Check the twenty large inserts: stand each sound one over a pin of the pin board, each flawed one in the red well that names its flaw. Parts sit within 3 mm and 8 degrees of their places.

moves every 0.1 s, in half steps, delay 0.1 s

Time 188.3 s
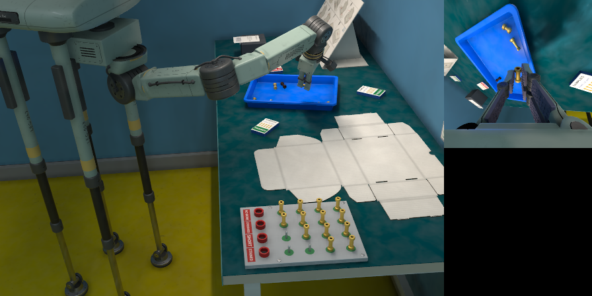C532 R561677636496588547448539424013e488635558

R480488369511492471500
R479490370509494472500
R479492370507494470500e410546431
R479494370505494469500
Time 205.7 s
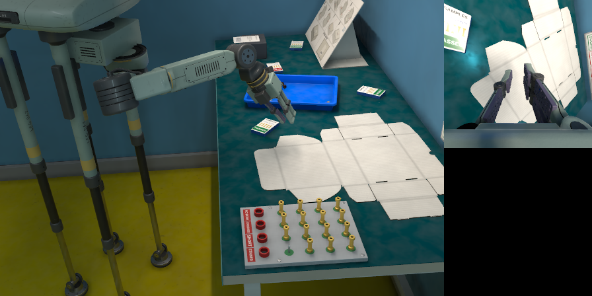C532 R537676582550586510583456466023e430624527

R499506626475450517500e626508538
R498508628475448517500e624496554
R495508628474446515500e628508565
R492510626474446515500e625508577
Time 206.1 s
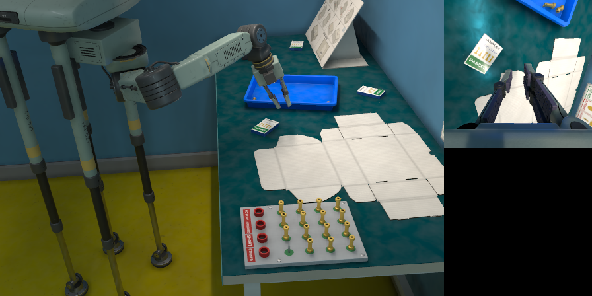C532 R537677609535593509593465507023e456624535

R490514624475448517500
R488518623474448515500
R487520615476450512500e594506602
R485524604479454512500e586530596
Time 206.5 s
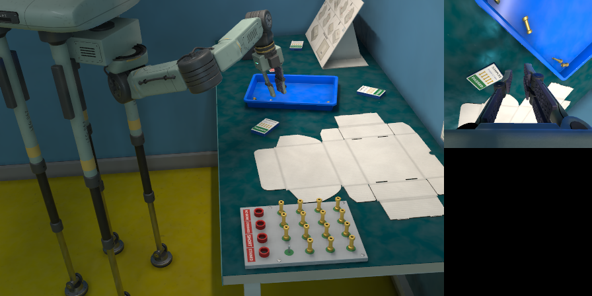C532 R535680635521598501586481548023e481623554

R485528591482458511500e569528591
R488532573484466508500
R492534554488476506500
R495532531495486504500
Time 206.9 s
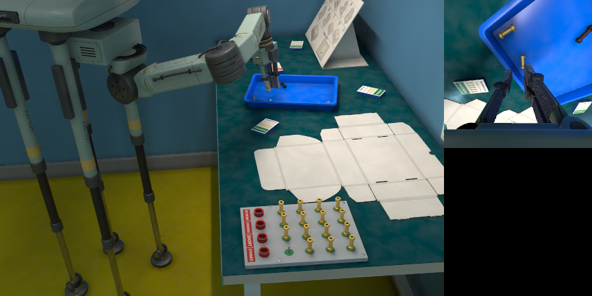C532 R533685655514599492568497574023e496628574

R496528515499494502500
R499516504
hold
R500500500
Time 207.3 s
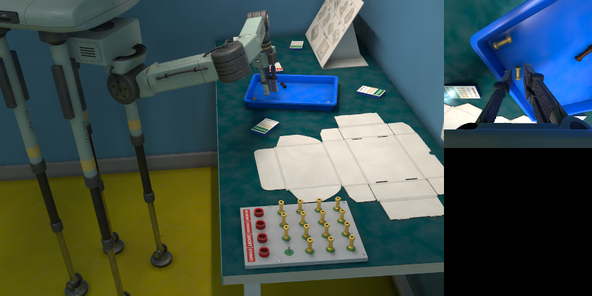C532 R532691659512599490563500578023e499630579

hold
R500502500
R500512500
R498522499
R498532499
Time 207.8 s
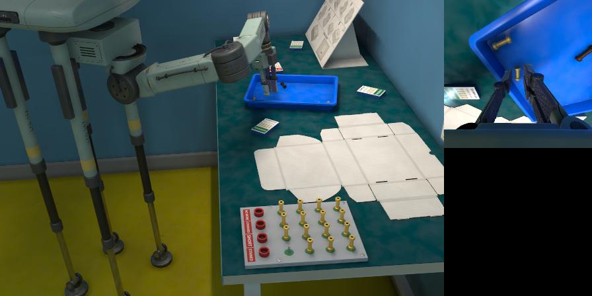C532 R532692659513599490563500578023e499631578

R501534498
R500528500
R500518500500498500486
R500508500
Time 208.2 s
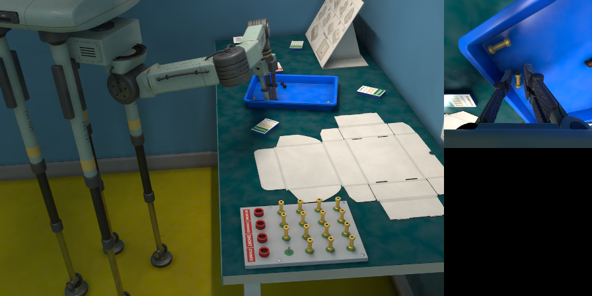C532 R532699659512599490563500578023e500634578

R500502500500500500500
hold
hold
hold
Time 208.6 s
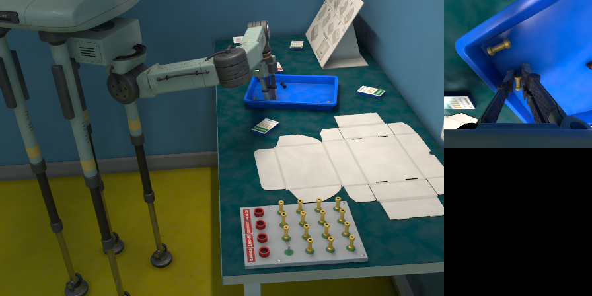C532 R532700659512599490562500578014e500634578

R500498500
R500482500500500500504
R502462497500502500500
R507442480506508499500
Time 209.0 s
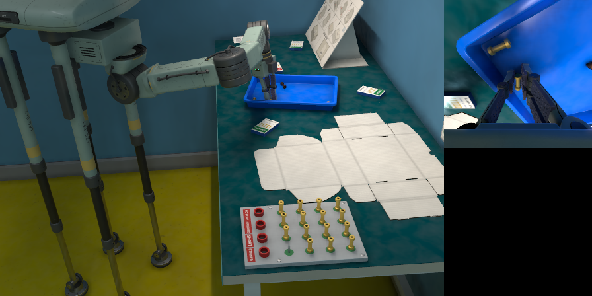C532 R532698659512599490562500578013e500633578

R514434458512518497500
R523440425520532493500
R531452401526544492500
R530464388532548491500
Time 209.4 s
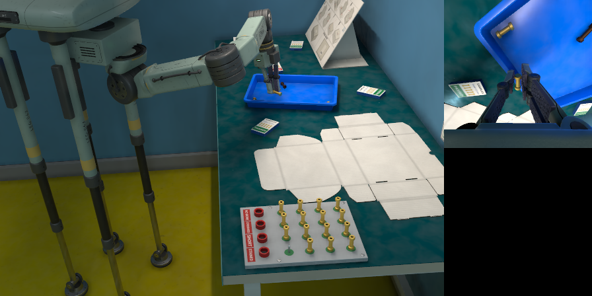C532 R535686650515599497572491569013e493629568

R527472383532550491500
R523476378533550489500
R519482380533548489500
R514486374534550488500
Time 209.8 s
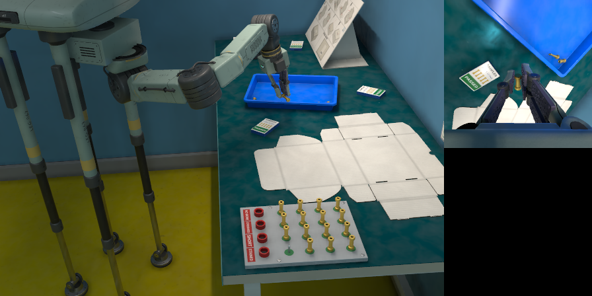C532 R540679626523596513590473535013e475634544

R510488373534550488500
R503492375533548489500e389564438
R498494372534548488500
R492496370534548485500
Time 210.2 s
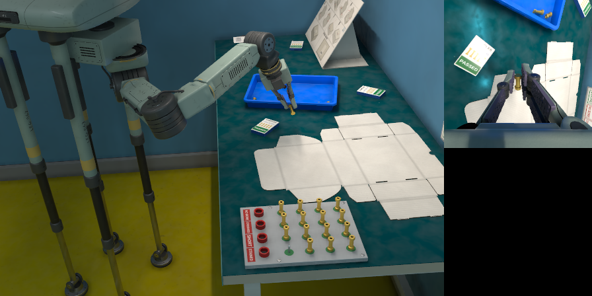C532 R542676599539589525592462493013e452645528

R488496374534546485500
R484498371534546485500
R478502375534544485500
R471502374533544482500
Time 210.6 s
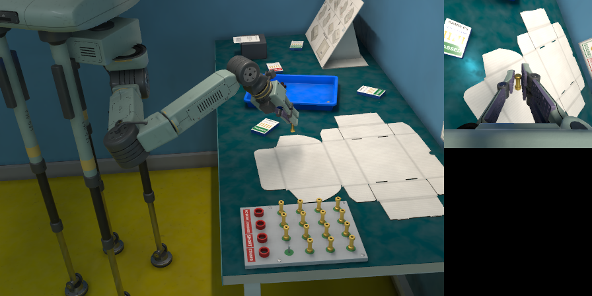C532 R540675572558576530578459453013e426661522

R467504373534542481500
R460506379534540481500
R456508378534540481500
R452510383533538479500
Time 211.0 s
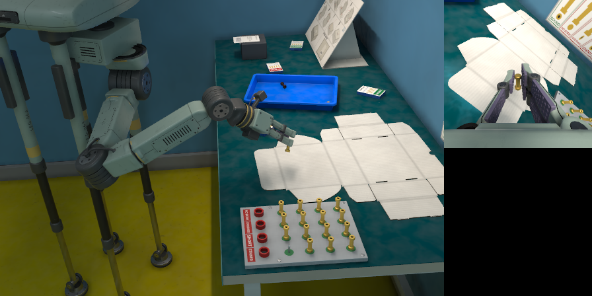C532 R533676545576559527553467422013e404678525

R448512385531536478500
R445514390529534477500
R442516393529534477500
R444520404527530477500
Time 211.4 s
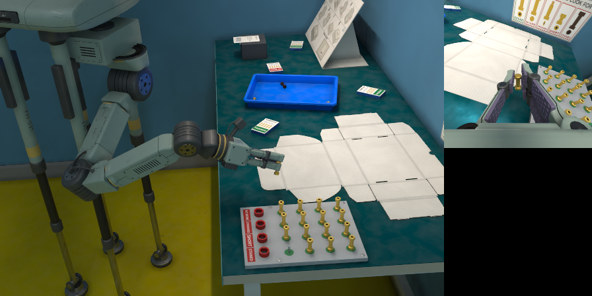C532 R522679521590541516526481405013e390694535

R448522419523524479500
R456526435519520484500
R467526451514514488500
R480528470509508492500
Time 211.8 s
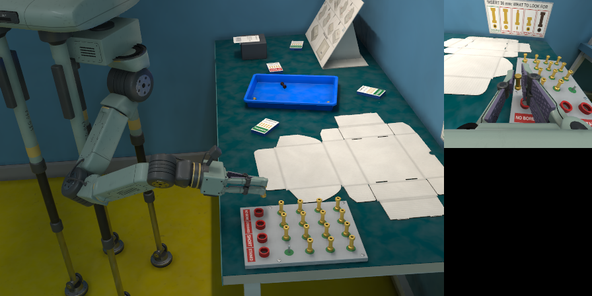C532 R511683503597525505506496400013e384707546

R492524487504504495500
R498516496
hold
hold
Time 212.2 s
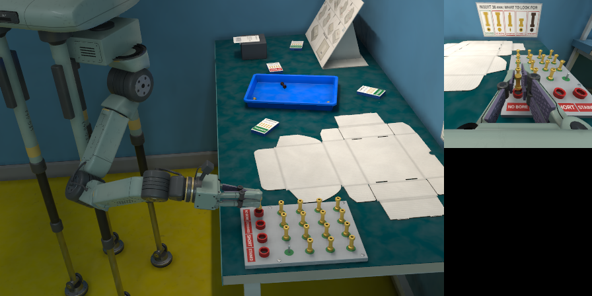C532 R508688499598520502502500400013e384712550

hold
R500504500
R501510498
R501518498
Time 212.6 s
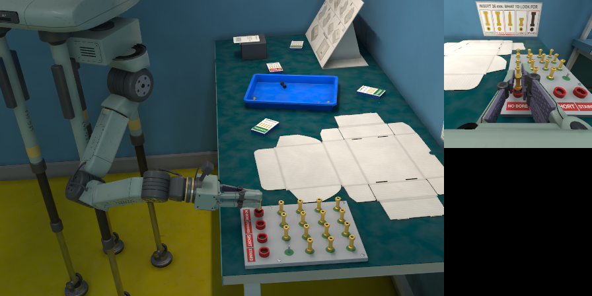C532 R508689499598521502502500400013e384712550

R502518501
R500516500
R500510500
R500506500
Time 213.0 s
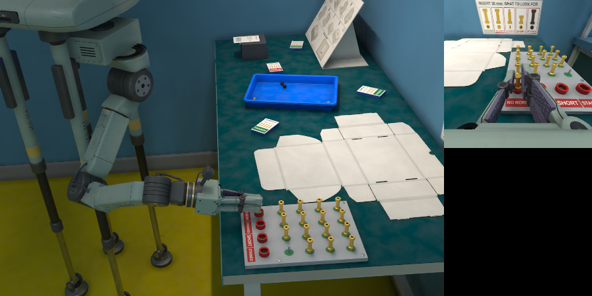C532 R508692499598520502502500400013e385714552

R500504500502500501510
R500502500502500501509
hold
hold
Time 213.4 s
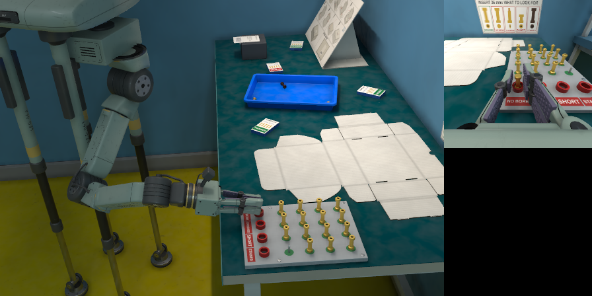C532 R508693499598521502502500400023e385714552

R498498499
R493484500
R488470503
R499458519504498505500
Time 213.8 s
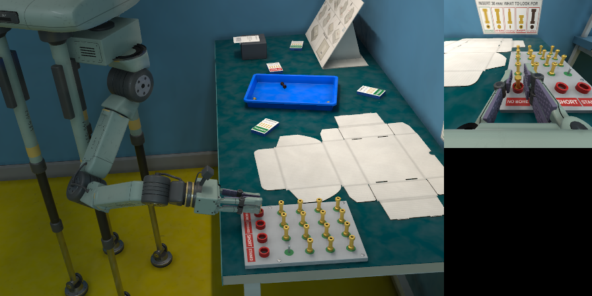C532 R507691499598521502502500400023e385714552

R520456540512494511500
R546460566519488519500
R561470585522486524500
R567476597523486527500
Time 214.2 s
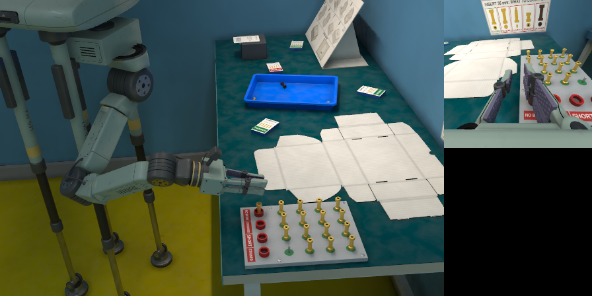C532 R513682509595530510507510401023e384705545

R565482603523486527500
R562484608520486530500
R556488609519488531500
R552488615518490533500
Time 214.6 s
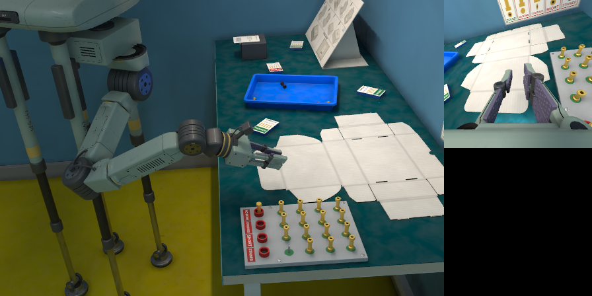C532 R527678531585547525512528405023e392690532

R548490617516492532500
R542492618513492532500
R536494616511492533500
R530494621508494536500
